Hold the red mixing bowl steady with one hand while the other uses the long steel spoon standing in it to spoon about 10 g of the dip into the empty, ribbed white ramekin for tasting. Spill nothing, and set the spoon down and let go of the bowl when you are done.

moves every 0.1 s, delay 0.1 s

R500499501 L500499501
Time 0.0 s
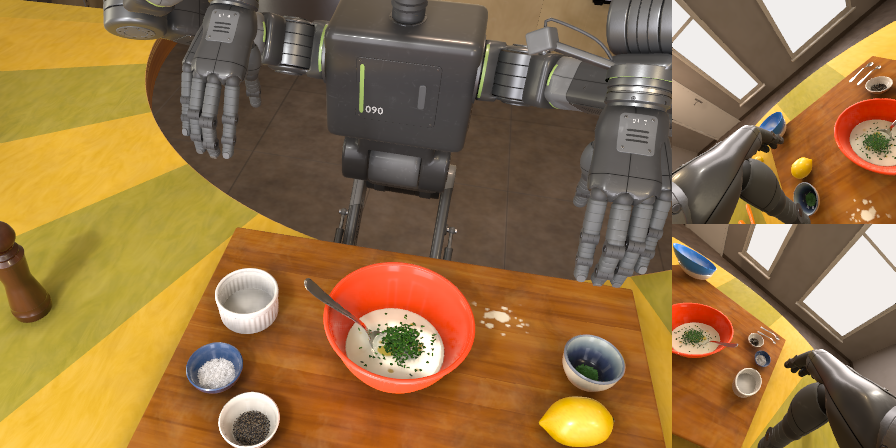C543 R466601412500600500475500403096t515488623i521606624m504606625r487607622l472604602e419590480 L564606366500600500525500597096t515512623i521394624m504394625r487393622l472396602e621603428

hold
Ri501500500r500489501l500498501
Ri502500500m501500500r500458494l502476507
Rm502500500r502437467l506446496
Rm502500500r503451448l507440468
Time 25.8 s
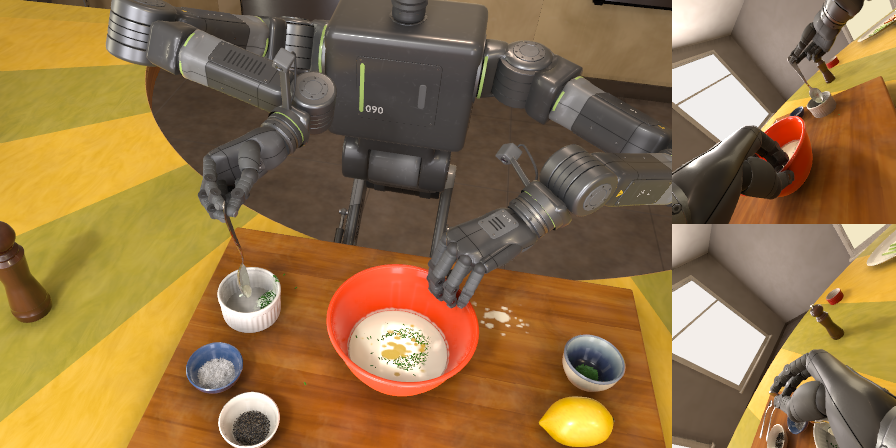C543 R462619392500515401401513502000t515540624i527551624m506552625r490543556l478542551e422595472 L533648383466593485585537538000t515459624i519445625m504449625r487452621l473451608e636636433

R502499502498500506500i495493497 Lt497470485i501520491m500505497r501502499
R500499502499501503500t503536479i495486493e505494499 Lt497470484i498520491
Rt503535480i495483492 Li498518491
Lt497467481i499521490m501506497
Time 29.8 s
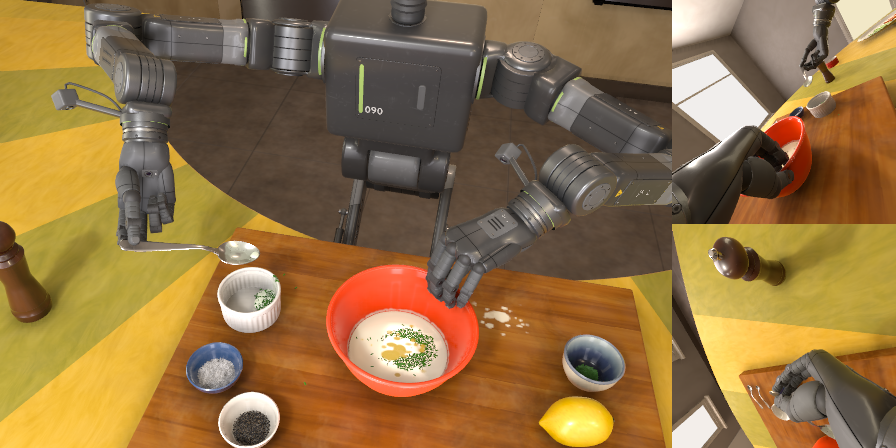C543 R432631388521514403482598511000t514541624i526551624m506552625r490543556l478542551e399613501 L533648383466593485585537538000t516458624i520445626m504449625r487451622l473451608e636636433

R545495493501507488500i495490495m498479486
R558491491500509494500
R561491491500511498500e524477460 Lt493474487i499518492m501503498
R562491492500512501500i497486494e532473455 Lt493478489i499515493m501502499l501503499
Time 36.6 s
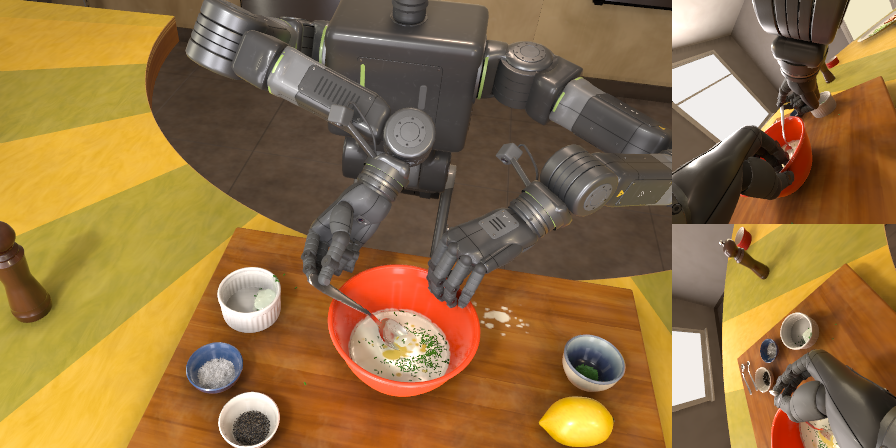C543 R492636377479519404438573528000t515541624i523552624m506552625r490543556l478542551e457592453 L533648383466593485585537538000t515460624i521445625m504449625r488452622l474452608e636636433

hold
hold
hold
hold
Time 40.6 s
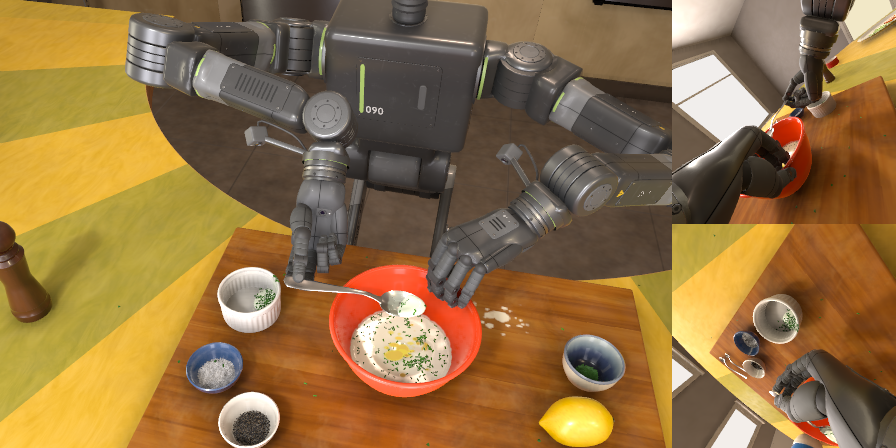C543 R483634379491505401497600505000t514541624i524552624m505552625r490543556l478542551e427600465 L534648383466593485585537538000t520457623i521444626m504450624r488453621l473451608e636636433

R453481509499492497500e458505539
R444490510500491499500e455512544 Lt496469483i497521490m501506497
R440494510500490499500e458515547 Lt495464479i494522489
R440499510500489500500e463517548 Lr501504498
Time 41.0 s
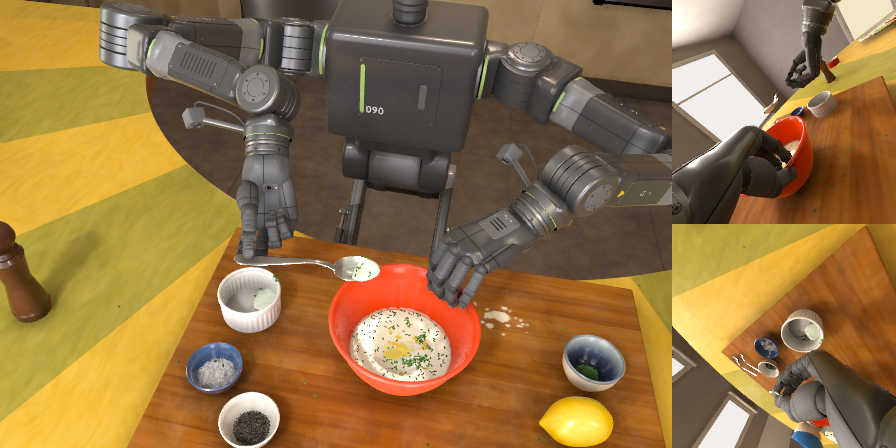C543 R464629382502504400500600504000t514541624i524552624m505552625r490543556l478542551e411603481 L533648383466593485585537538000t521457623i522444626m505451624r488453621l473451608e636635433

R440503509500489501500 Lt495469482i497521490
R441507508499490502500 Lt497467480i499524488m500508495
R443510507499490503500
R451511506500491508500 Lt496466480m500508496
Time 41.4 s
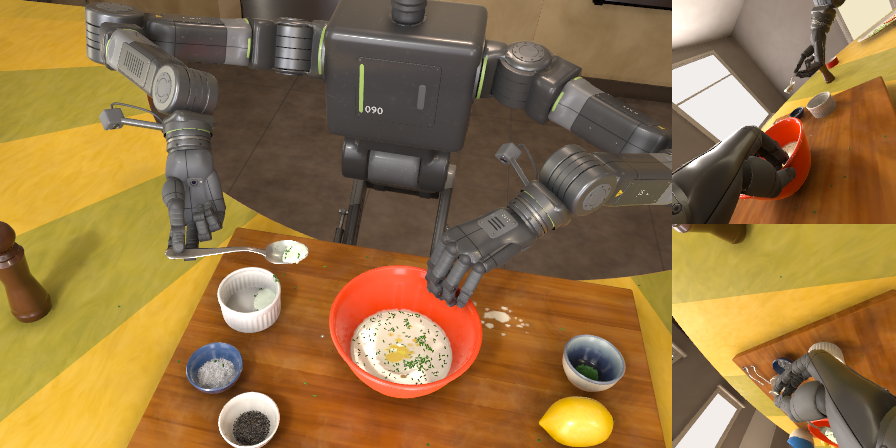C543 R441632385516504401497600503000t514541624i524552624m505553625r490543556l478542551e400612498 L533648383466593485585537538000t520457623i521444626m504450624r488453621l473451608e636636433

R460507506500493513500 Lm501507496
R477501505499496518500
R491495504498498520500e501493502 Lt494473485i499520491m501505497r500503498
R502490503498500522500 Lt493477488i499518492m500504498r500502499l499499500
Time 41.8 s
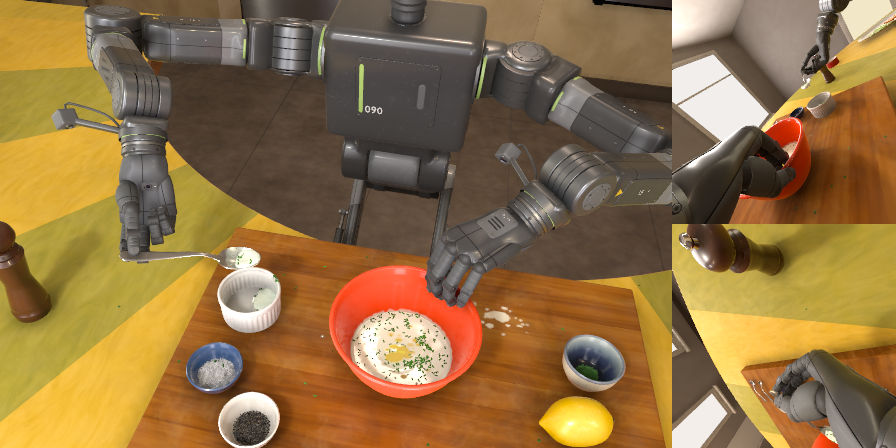C543 R430633387522507403476597502000t514541624i524552624m505553625r490543556l478542551e398614503 L533648383466593485585537538000t519457623i519444626m505450624r488453621l473451608e636636433

R506489503498501522500t504537479m499480487 Lt494475487i501519492m500505498
R509489503498501521500 Lt496471484i501522490m500507496
R511489503498501520500 Lt492473487i496517493m500505498
R512489503498501520500 Lt492468483r501505497l502501500
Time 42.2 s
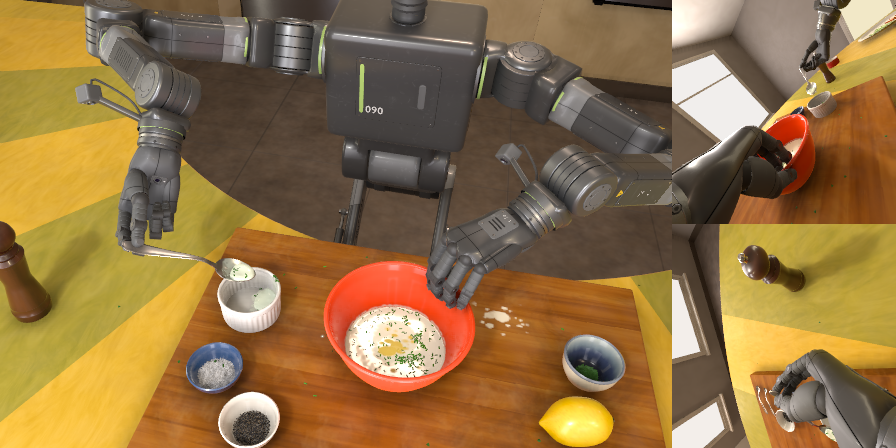C543 R433630388518511402450587500000t515541624i524552624m506553625r490543556l478542551e400610500 L533648383466593485585537538000t520458624i523445626m505450624r488451622l472449609e636636433

R513488503498501521500 Lt494466481i496519491m500506497r501506497l503502499
R515488502498500521500 Lt495465479i497522489m500508495
R517489503498500521500e511485485 Lr501506497l501501499
R519489503497500521500 Lt494469482i497520490m501507496
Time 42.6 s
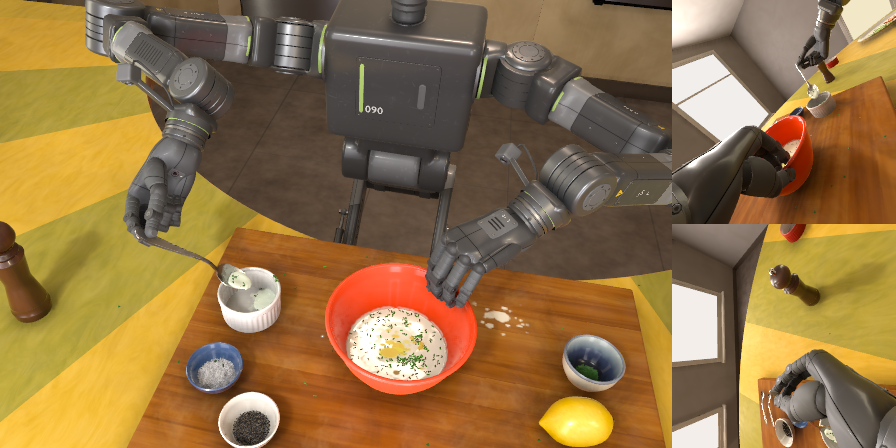C543 R438626388515513402428569498000t515541624i524552624m506553625r490543556l478542551e403605495 L533648383466593485585537538000t519457624i521445626m503450624r487452622l474450608e636636433

R520489503497500521500t504537479m498479486 Lt495466480i499523489m501508496l499500500
R521490503497500521500 Ll499499501
R522492503498500521500 Li500524488
R524492504498500521500
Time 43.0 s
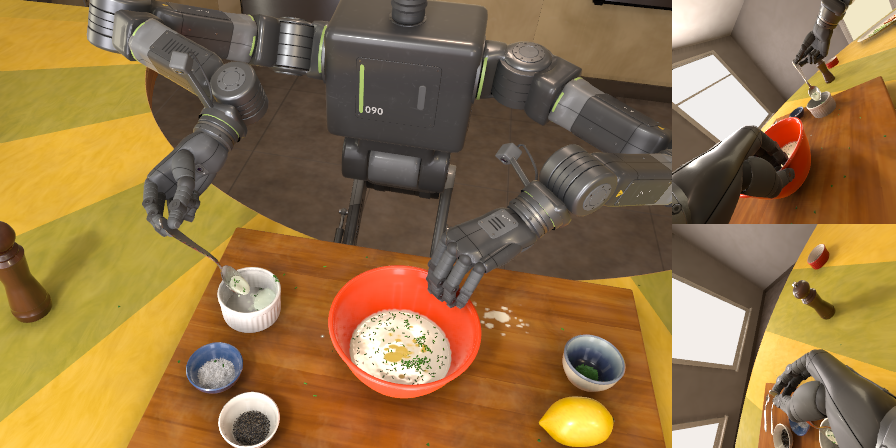C543 R446623389511513402411546496000t515541624i524552624m506552625r490543556l478542551e408600488 L533648383466593485585537538000t518457623i520444626m503450624r487452621l473449609e636636433

R525492504498500520500 Lt495469483i499522490l500501500
R525492504497500520500e522484479 Lt492476488i499517493m502505498r501504498
R524493504497500520500e523483480
R520494503498501517500 Lt492474486m501505497
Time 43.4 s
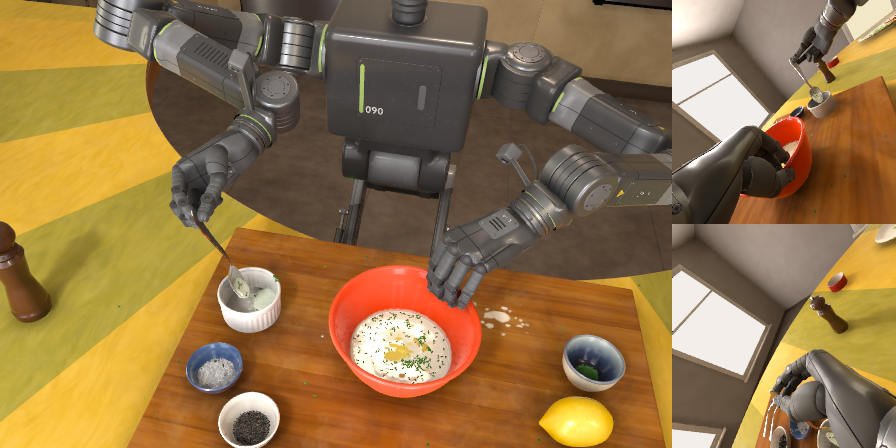C543 R456620390507513401402520495000t515541624i524552624m506552625r490543556l478542551e416594480 L534648383466593485585537538000t518458624i523444626m505450625r488453621l473450609e636636433

R515495503498501513500 Lt493470483i497519491l500501500
R508497502499500507500 Lt494467481i497521490m500507496
Lt494468482
Lt492474487i499518492m500505497
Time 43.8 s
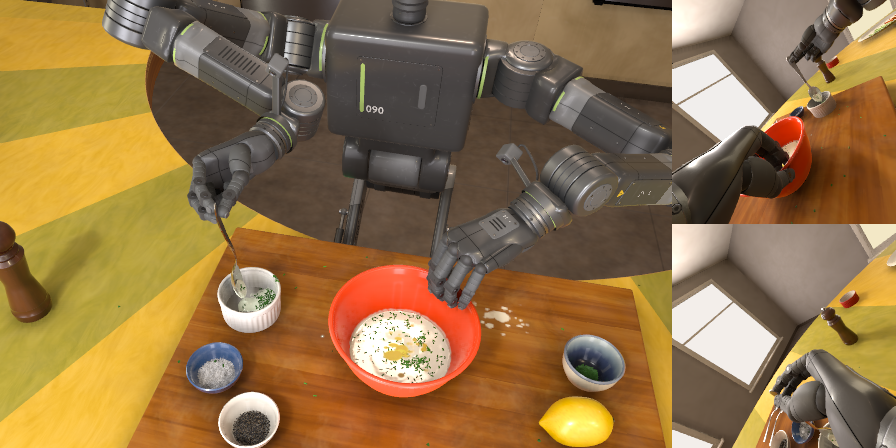C543 R460619390505513401400508496000t515541624i524552624m506552625r490543556l478542551e421591476 L533648383466593485585537538000t517457623i519444626m504449624r487452621l472451609e636636433

Lt494472484i500521490m501507496
Lt494472485i499520491m501506497
Lt493470483i496519491
Lt493466480m500506497
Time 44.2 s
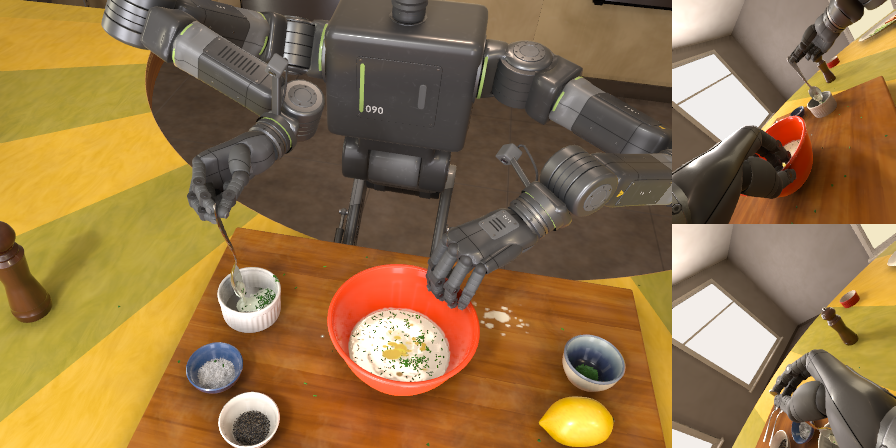C543 R460619390506513401400508496000t515541624i524552624m506552625r490543556l478542551e420591477 L534648383466593485584537538000t520459624i526446626m505450624r488453621l473451609e636636433

R499498502 Lt493464479r501505498
Li492516493l501501499
Lt492463478r501506497l501502499
Lt492468482i496518492m500505497
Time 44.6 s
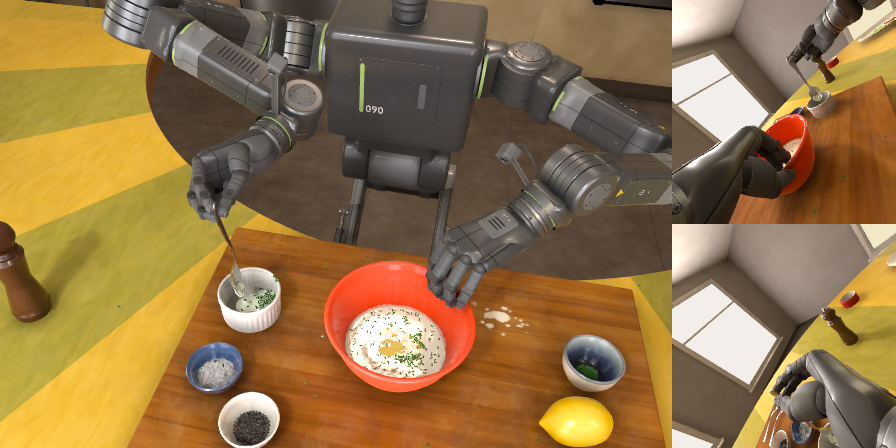C543 R460619391506513401400508495000t515541624i524552624m506552625r490543556l478542551e420591477 L533648383466593485585537538000t516457623i517444626m505448625r487452622l473450609e636636433

Lt497467481i502525488m500510495
Lr502505498l499500500
Lt495470483i498522490m500508496r501504498
Lt495471484i499521490r501504498
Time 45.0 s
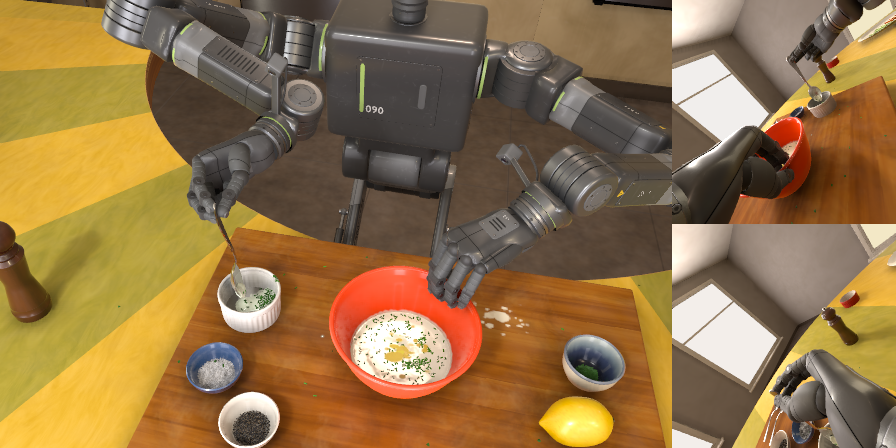C543 R460619390506513401400508495000t515541624i524552624m506552625r490543556l478542551e420591477 L534648383466593485585537538000t517457623i520444626m504449625r488453622l473451609e636636433

Lt493477488i499517492m500506497
Li500518492r501503498
Lt495473486i501520491m501507496
Lt497469483i502522489m501508495r501504498
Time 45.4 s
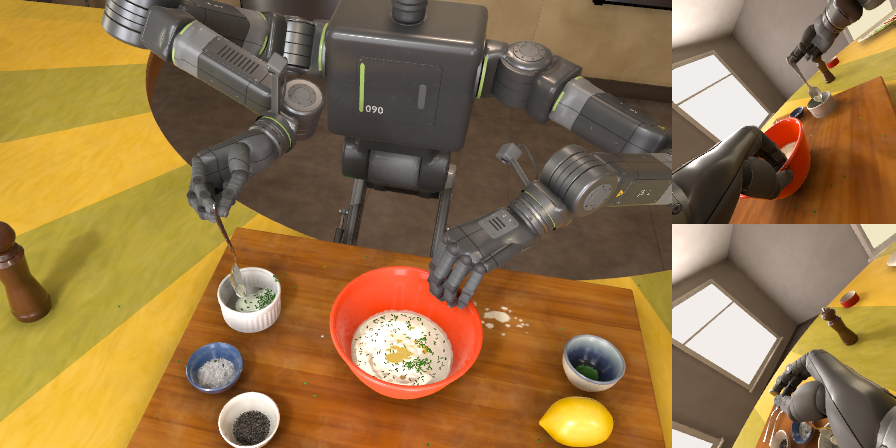C543 R460619390506513401400508495000t515541624i524552624m506552625r490543556l478542551e420591477 L533648383466593485585537538000t515458623i520444626m504449625r488453621l473451609e636636433

Lt495475488i500518492m501506497
Lt494472485i497516493
Lt494474487l501501500
Rt505537479 Lt495470484i499519491m500507496
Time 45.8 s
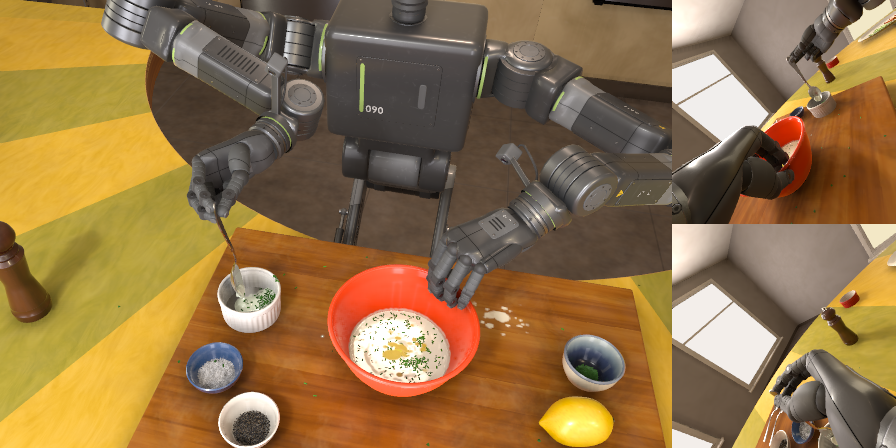C543 R460619391506513401400508495000t515541624i524552624m506552625r490543556l478542551e420591477 L533648383466593485585537538000t517458624i522444626m504449625r487452621l472450609e636636433

Lt494476488i498516493m500505497r501504498
hold
Lt495472486i499518492m501506497
Lt496469483i499521490m501507496r501505497l500501500
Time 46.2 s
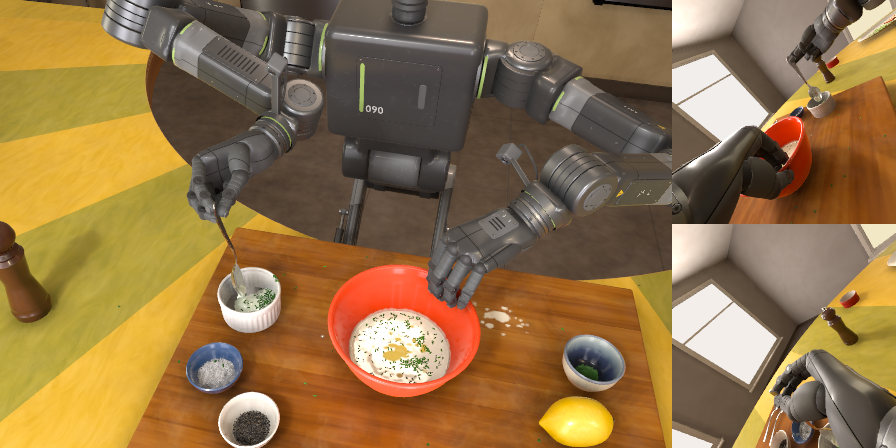C543 R460619390506513401400508495000t515541624i524552624m506552625r490543556l478542551e420591477 L533648383466593485585537538000t516458623i519444626m504449625r488452621l472451609e636636433

Lt498466481i500523489m501509496
Ll499500500
Lt496469483i498519491m500507496r501504498
hold
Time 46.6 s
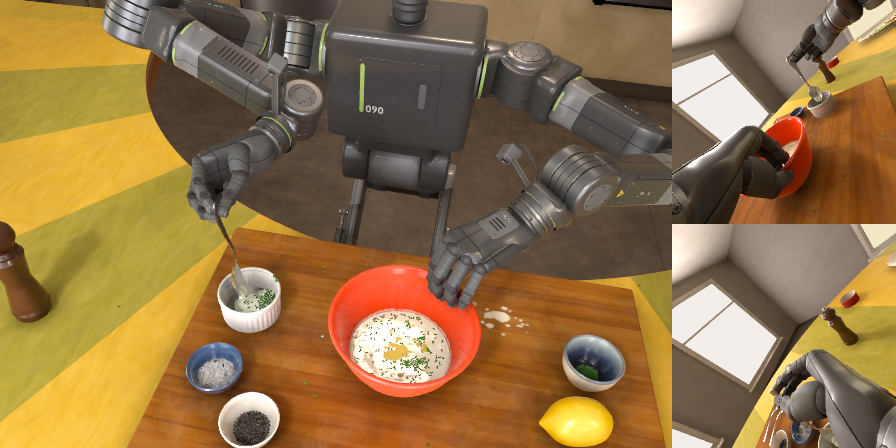C543 R460619390506513401400508495000t515541624i524552624m506552625r490543556l478542551e420591477 L534648383466593485585537538000t517458624i521445626m504450625r488452621l472451609e636636433

Lt494476488i499515493m500505497r501503499
Li500516493
hold
Lt495474487r500504498
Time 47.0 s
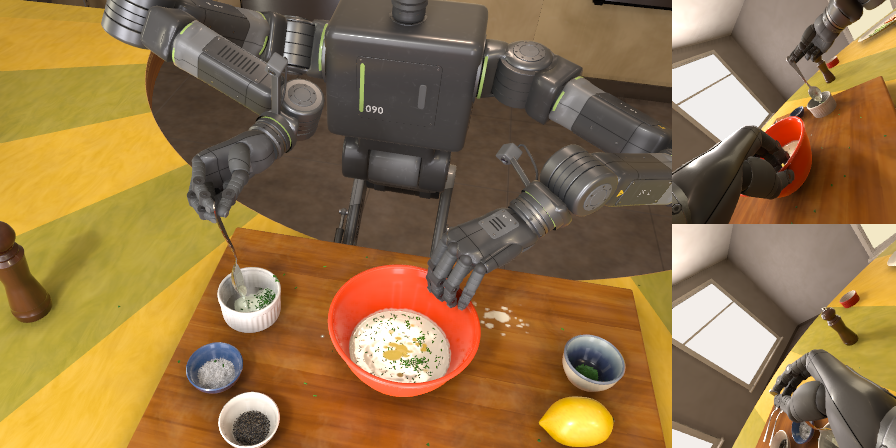C543 R460619390506513401400508495000t515541624i524552624m506552625r490543556l478542551e420591477 L534648383466593485585537538000t517458624i523444626m504449625r488452622l472450609e636636433

Lt496470484i497517492m501507496l500501499
Lt497467482i497519492m501508496r501505497l501501499
Lt495473486i497516493m500506497r501504498
hold
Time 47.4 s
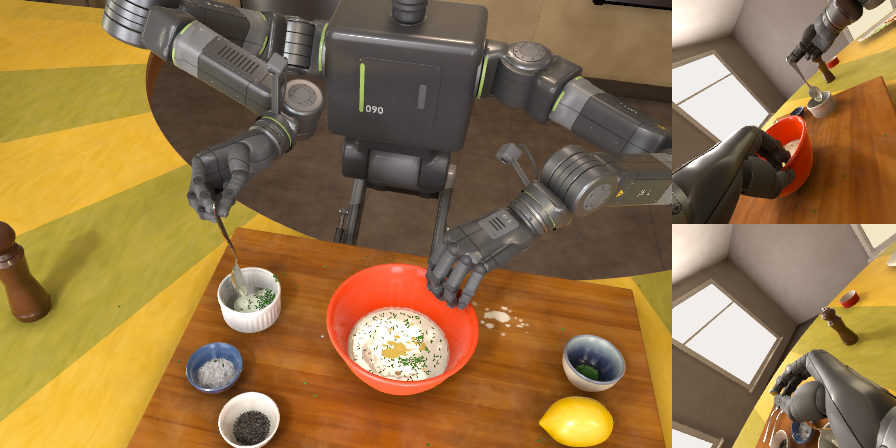C543 R460619390506513401400508495000t515541624i524552624m506552625r490543556l478542551e420591477 L533648383466593485585537538000t519459624i525445626m504450624r488452621l472450609e636636433

Lt493472486i495513495m500504498
Li499518492m501506497l501502499
Lt497470484i499521491m501508496r501505497
Li498520491
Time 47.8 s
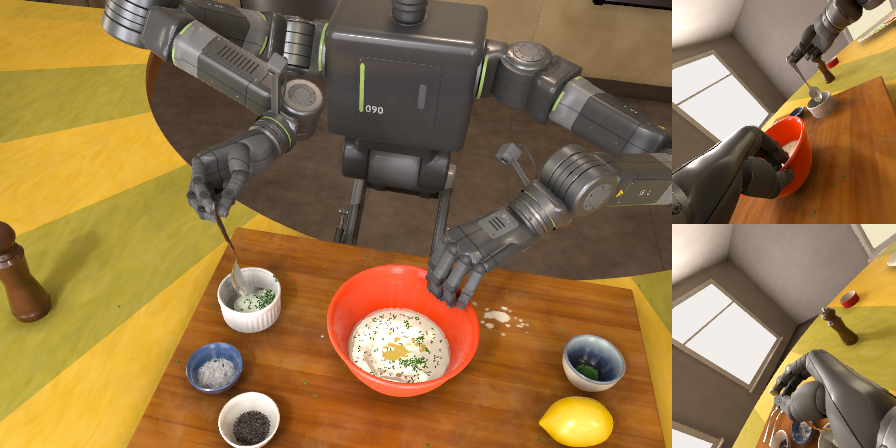C543 R460619390506513401400508495000t515541624i524552624m506552625r490543556l478542551e420591477 L533648383466593485585537538000t517458624i522444626m504449625r487452621l472451609e636636433

Lt495476488i498515493m501505497r501504498l500501500
Lt494472485i496515493m501505497
Lt495467482i495516493
Lt496465480i496520491m500507496r501505498
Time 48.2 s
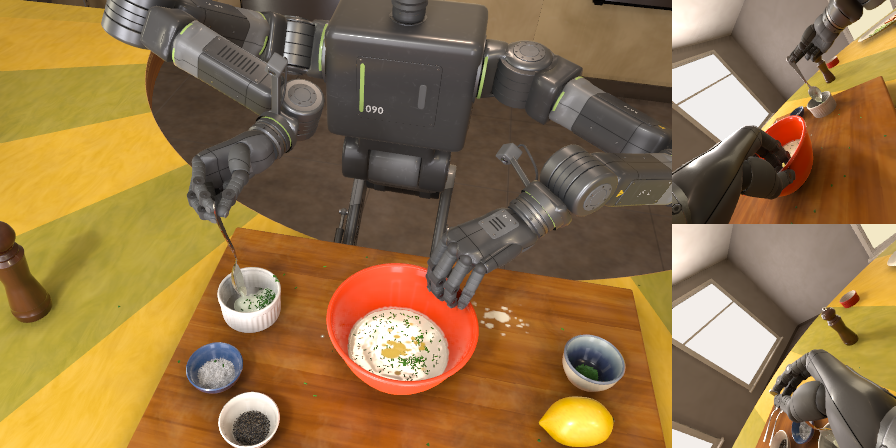C543 R460619391506513401400508496000t515541624i524552624m506552625r490543556l478542551e420591477 L533648383466593485585537538000t518458624i523444626m504450624r487452621l472451609e636636433

hold
Li496521490
Lt494472485i496516493m501505497r501504498
Lt494474487i496515493
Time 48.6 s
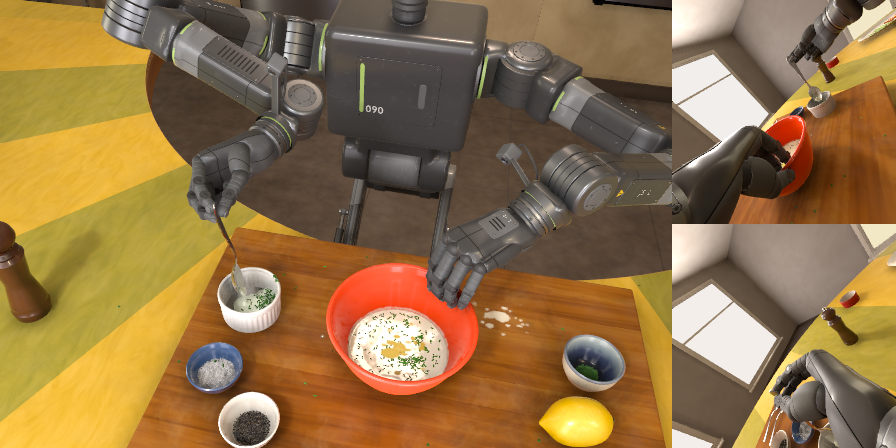C543 R460619390506513401400508495000t515541624i524552624m506552625r490543556l478542551e420591477 L533648383466593485585537538000t517458624i522444626m503450624r487452622l472451609e636636433

Lt495471485i497519492m501506497l501501500
Lt497468482i498521490m501508496r501505498
Lt499467481i501524488
Lm502509495r501504498
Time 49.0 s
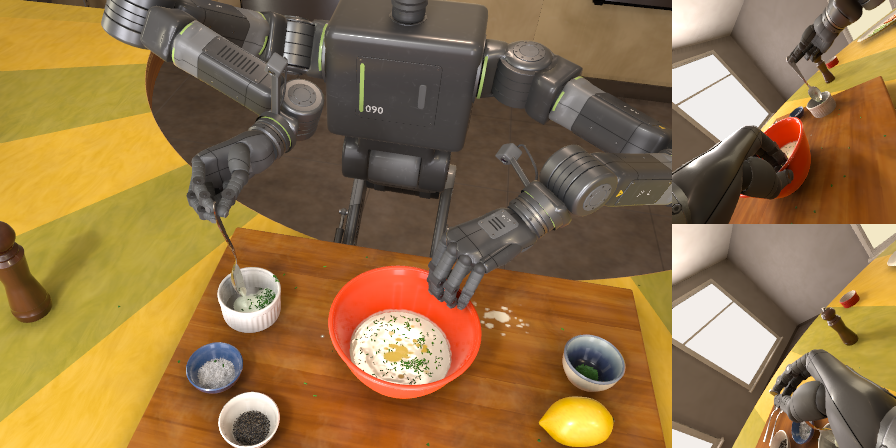C543 R460619390506513401400508495000t515541624i524552624m506552625r490543556l478542551e420591477 L533648383466593485585537538000t517458624i522445626m503450624r487453622l473451609e636636433

Lt497469483i498519491m501507496r501502499l499500500
Lt497470485m501506497
Lt495476489i499515494m500504498
Lr501503498
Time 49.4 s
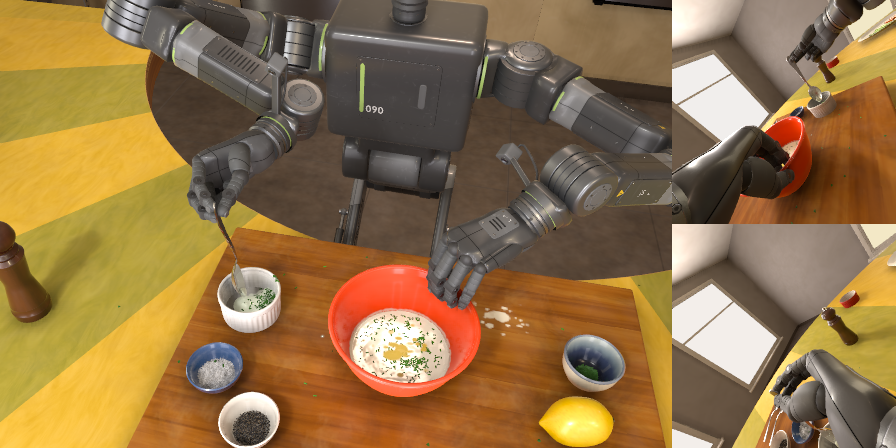C543 R460619391506513401400508495000t515541624i524552624m506552625r490543556l478542551e420591477 L534648383466593485585537538000t517458624i522445626m504449625r487452622l472451609e636636433

Ri496486493m498480487 Lt496474487i498516493m500505497r501504498
Lt495476488i498515493
hold
Rt504538478i494489495 Lt496474487i499517493
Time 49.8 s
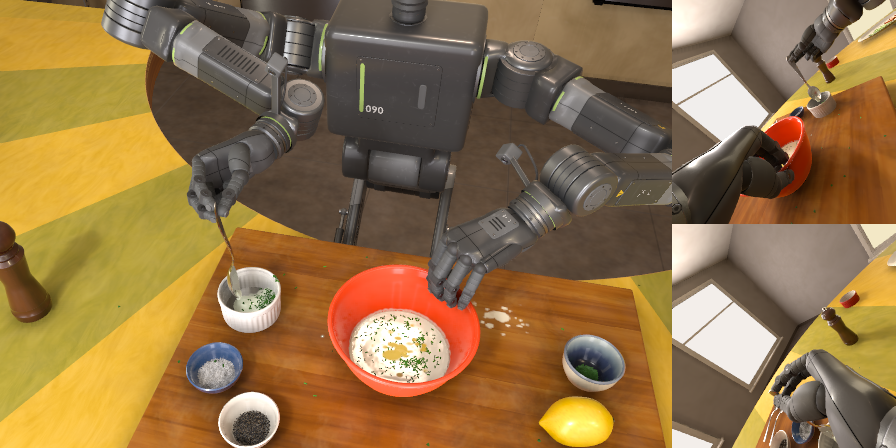C543 R460619391506513401400508495000t516541624i527551624m507552625r490543556l478542551e420591477 L533648383466593485585537538000t516458624i520444626m504449625r488452622l472451609e636636433

Lt497471485i499519492m501507497r501505497l501501499
Rt505538478i494487494 Lt499468482i500522490m501508496
Ri496484492 Lt500467481i502524488m501509495
Li502525488
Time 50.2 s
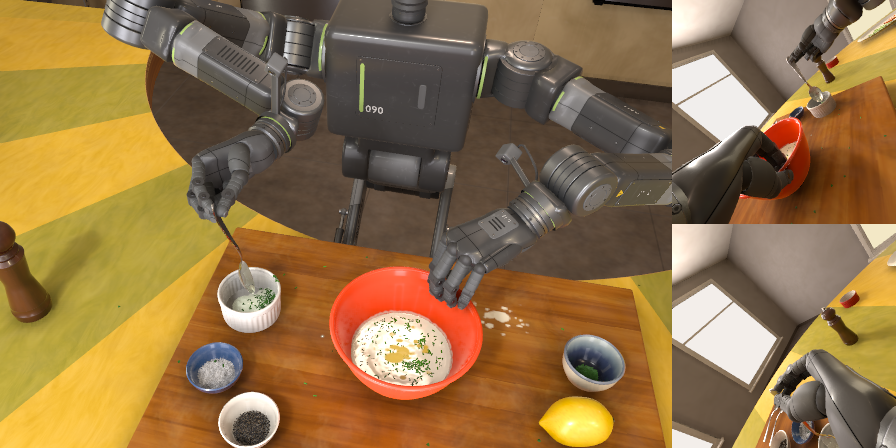C543 R460619390506513401400508496000t516541624i523553625m507552625r490543556l478542551e420591477 L533648383466593485585537538000t516458623i519444626m504449625r488453621l472451609e636636433

Lt498473486i501520491m500507497r500503498
Lt497475488i500517493m500505498r500502499
Ri495486493 Lt496476489
Lt497477489m501506497l499499500
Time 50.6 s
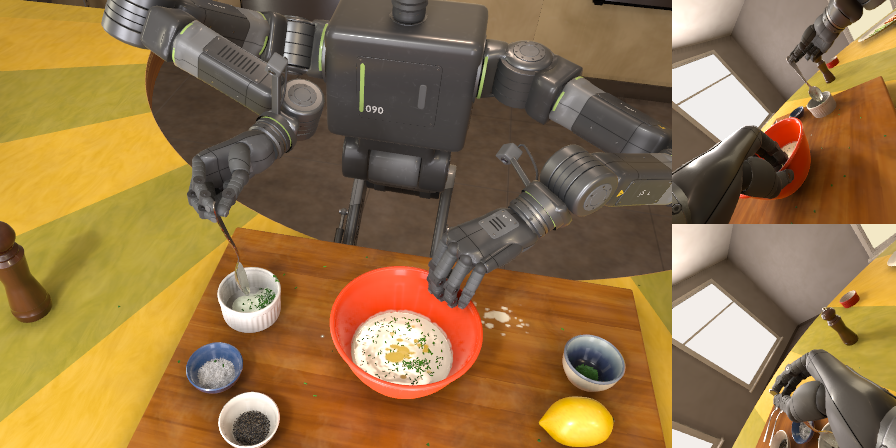C543 R460619390506513401400508495000t516541624i526552624m507552625r490543556l478542551e420591477 L534648383466593485585537538000t517458624i522444626m504449625r487452621l472451609e636636433

Lt496473486l501500500
Lt497469483i497518492m500507496r501503499
Lt498466481i496520491r501504498
Lm500508496l500501500
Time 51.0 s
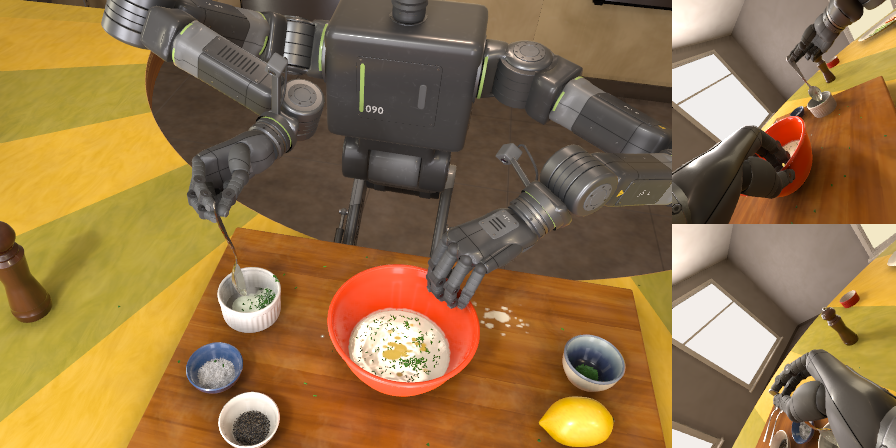C543 R460619390506513401400508495000t516541624i527552624m507552625r490543556l478542551e420591477 L534648383466593485585537538000t519458624i524444626m504450625r487452621l473451609e636636433

Lt496469483i496517492m501506496
Lt494465480i493515493
Lt493467482i493513494m501504497
Lt492475487m500504498r501504498
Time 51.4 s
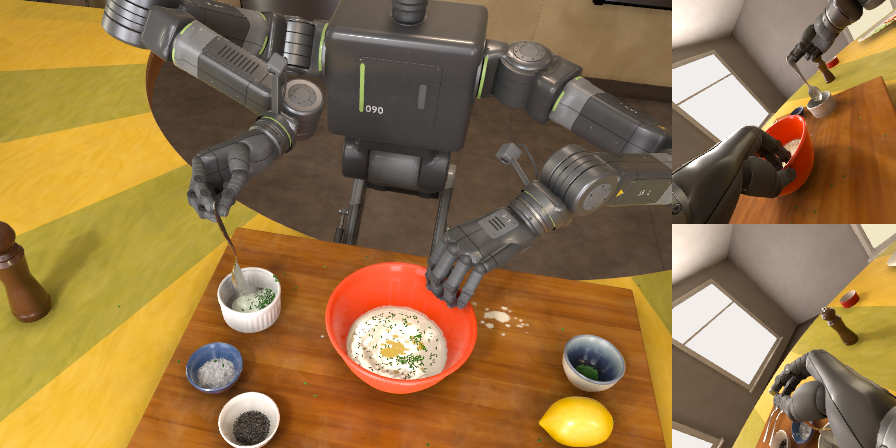C543 R460619391506513401400508496000t516541624i527552624m507552625r490543556l478542551e420591477 L533648383466593485585537538000t518457623i522443626m505449624r487452621l472450609e636636433

Lt494473486i497520491m500507497r501505498
Lt496470483i498523489m500508496
Lt498468482i500526488m501510495
Li502526487r501503498
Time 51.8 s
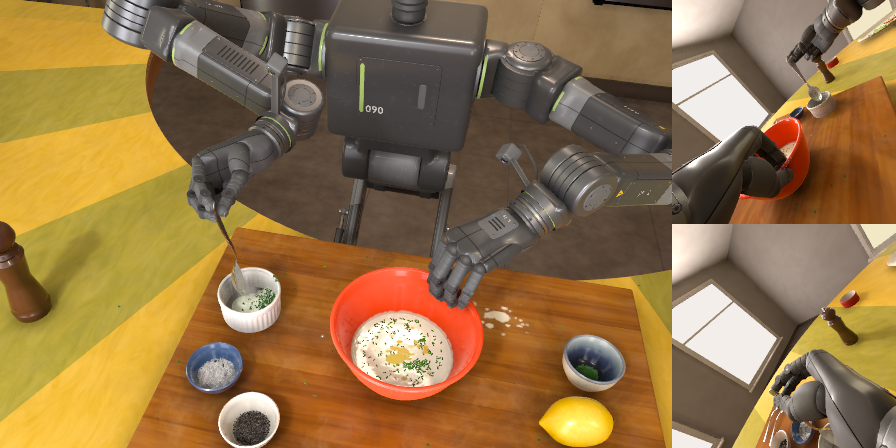C543 R460619390506513401400508496000t516541624i527552624m507552625r490543556l478542551e420591477 L533648383466593485585537538000t517457623i520443626m504449625r487453621l473451609e636636433

Lt496474487i499520492m500507497r501502499
Li498518492m500505497
Lt495475487r501503499
Lt496476488i502520491m501506497
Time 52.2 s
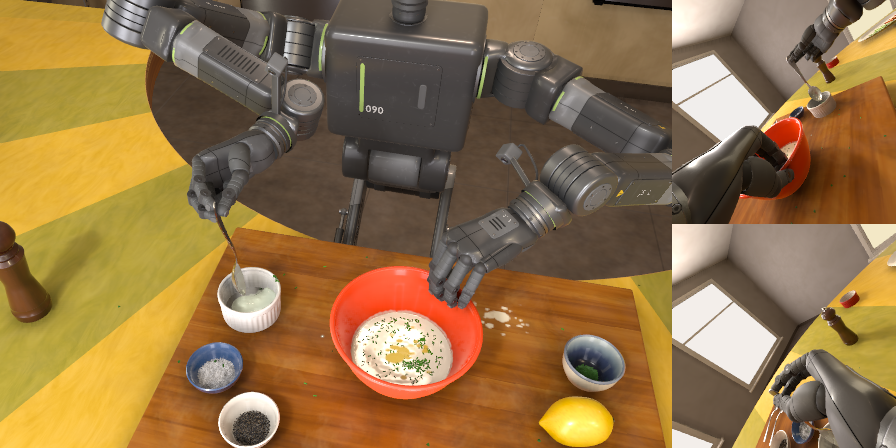C543 R460619391506513401400508495000t516541624i527552624m507552625r490543556l478542551e420591477 L533648383466593485585537538000t517457624i518444626m505449625r487452621l473451609e636636433

Lt495477489m500506497
Ri493485493m498481488 Lt496476488i503520491
Lt497472485i503523489m500507496
Lt496478489i503519491m500506497r501502499
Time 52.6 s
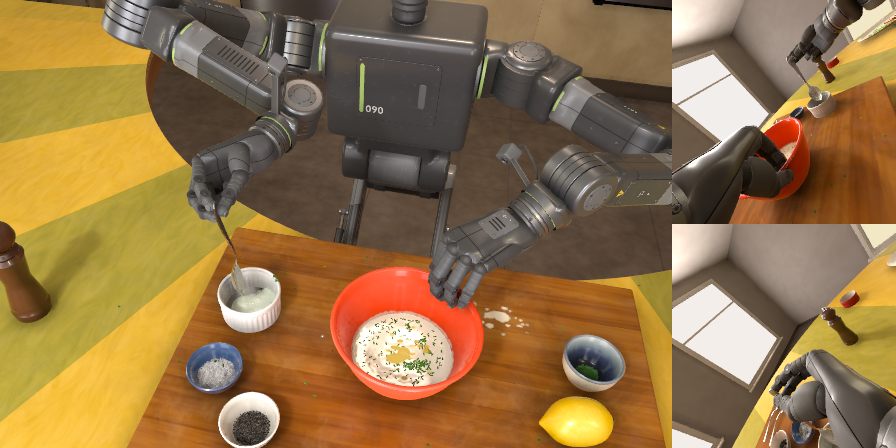C543 R460619390506513401400508495000t516541624i527552624m506552625r490543556l478542551e420591477 L533648383466593485585537538000t516457624i517444626m504449625r487453621l473451609e636636433

Li502519492
Lt494473486i497515494
Li494504498m500502499r501504498
Lt491473487m500501500l502502499
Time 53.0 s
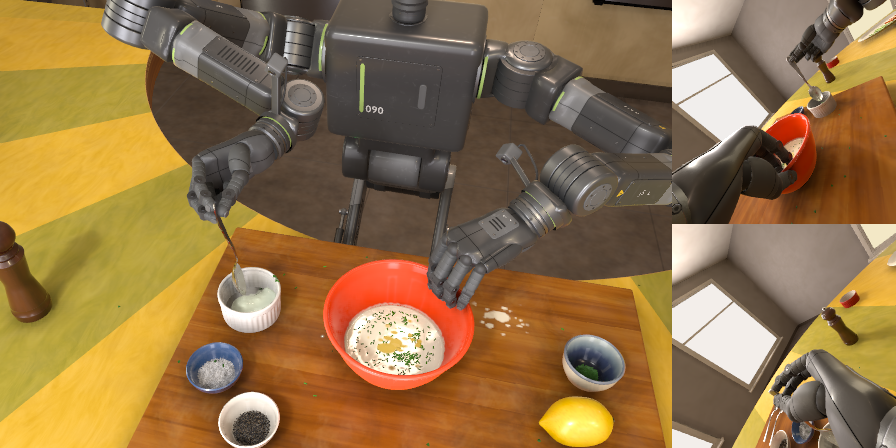C543 R460619391506513401400508496000t516541624i526552625m506552625r490543556l478542551e420591477 L533648383466593485585537538000t518458624i523445626m504450624r488451622l471450610e636636433

R500499501 Lt493473486i498515494m501505498r501506497
Lt494472485i497521491m501508496l503502499
Rt505538478i493484492 Lt495468482i497522490m501509495r501506496l501502499
Lt494470483i495517492m501506496r501505497
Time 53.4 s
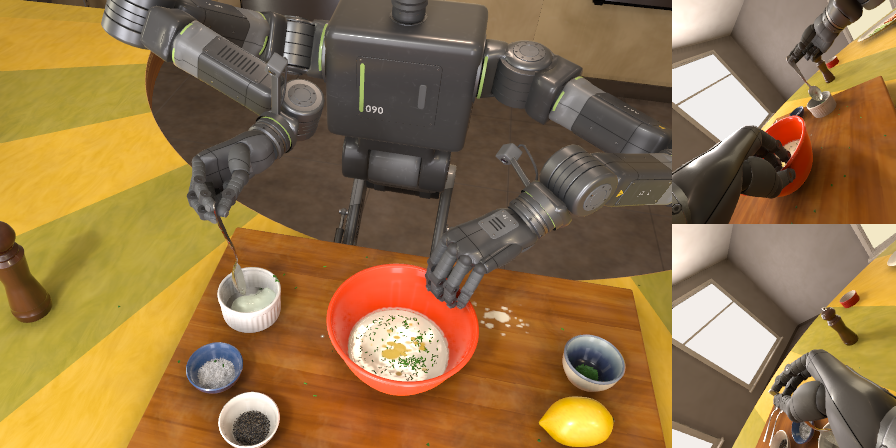C543 R460619390506513401400508495000t516541624i526552625m506552625r490543556l478542551e420591477 L533648383466593485585537538000t519458624i525445626m504450624r488452621l474451609e636636433

Lt492472485i496514494m501504497r501504498l500501500
Lt494472485i499518492m501505497
Ri496482491 Lt496470483i499522490m500507496
Lt493476488i497516494m500505498
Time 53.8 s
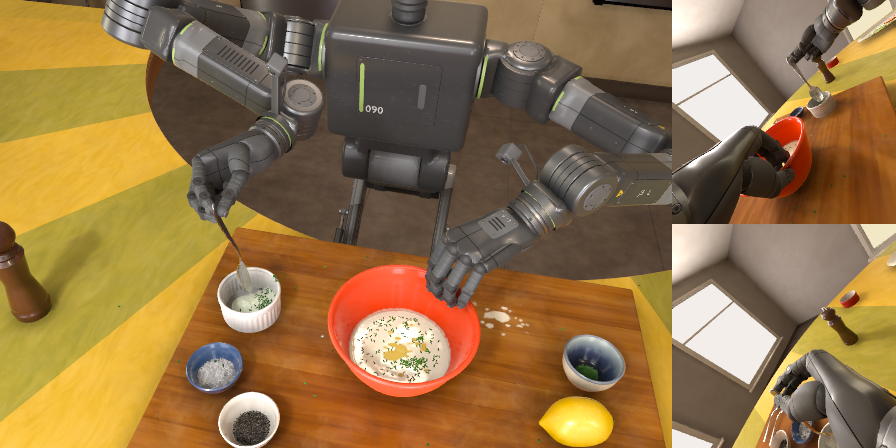C543 R460619390506513401400508495000t515541624i523553625m505552625r490543556l478542551e420591477 L533648383466593485585537538000t518457624i522444626m505449624r488452621l473451609e636636433

Lt493478489i498515494m500504498r500504498
Lt495475487i499519492m500506497
Rm499483489 Li499518492
Lt494478490i500517493m501505498r501503499l499500500
